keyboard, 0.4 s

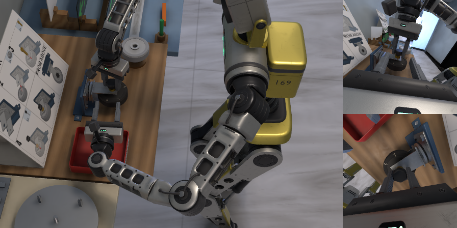R -153 1466 1149, 0 100 0, -90 0 43, 34. L -159 1438 1041, 4 0 100, 100 0 -4, 54. Base. Camera 1576, 2 82 58, 100 -3 0

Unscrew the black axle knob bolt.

R> q52 x34
